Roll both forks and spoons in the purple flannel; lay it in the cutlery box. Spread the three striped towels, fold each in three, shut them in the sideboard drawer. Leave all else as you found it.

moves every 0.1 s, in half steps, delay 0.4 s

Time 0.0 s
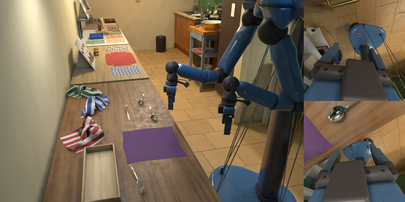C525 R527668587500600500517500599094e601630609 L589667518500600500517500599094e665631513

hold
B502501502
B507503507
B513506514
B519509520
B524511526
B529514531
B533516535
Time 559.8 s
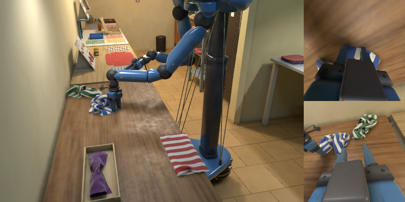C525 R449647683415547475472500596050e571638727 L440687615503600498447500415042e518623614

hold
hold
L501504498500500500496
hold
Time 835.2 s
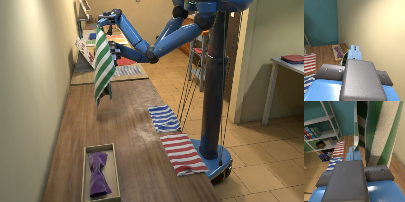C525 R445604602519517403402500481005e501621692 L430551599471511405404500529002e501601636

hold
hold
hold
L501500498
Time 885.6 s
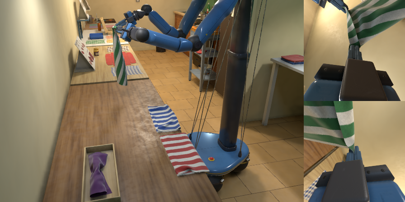C525 R438568693411543483458410492005e552591726 L447565639434499575457583464002e562583619

R469500494 L470500493523492492500
R469500494 L472500494523490492500
R472498494 L474500495524490495500
R474498495 L474502495525490494500
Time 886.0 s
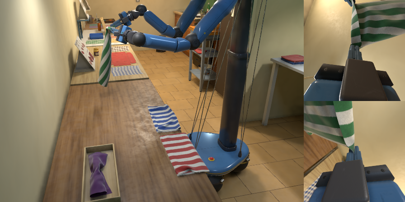C525 R430568691411543483458410492005e546587724 L439565637428489568464590477002e559580619

R475498496 L476500495523490492500
R475500496 L476500495523490492500
R475500496 L476500495525490494500
R476500495 L476500495524492495500
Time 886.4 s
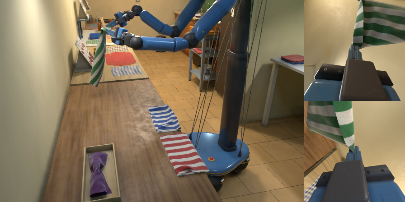C525 R423568690411543483458410492005e541583723 L433566636423481560470595492002e556578620

R476498495 L476500495523492492500
R476498495 L476502495523492492500
R476498495 L478500496525492494500
R476500495 L479500494524492491500
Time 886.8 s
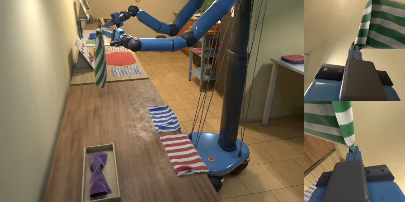C525 R417569689411543483458410492005e537580722 L427566635417475551475597507002e554577622

R478500496 L478502493524494491500
R478498496 L478500493524494491500
R478498496 L478500496524494491500
R478500496 L479502494523494492500
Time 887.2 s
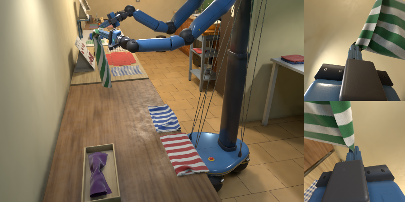C525 R411569688411543483458410492005e533576721 L422566634413472541480595524002e551574624

R479500494 L480500493523494492500
R481498496 L481500496524494491500
R482498497 L482502497526494492500
R482498497 L484500495526494492500
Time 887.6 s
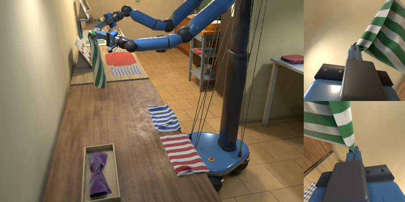C525 R406569687411543483458410492005e530572720 L416567632409471531485590540002e548571626

R484500498500498500500 L485500494523494492500
R485498496 L484500495523496492500
R487500498 L485500496526496492500
R487498498 L486502495525496494500
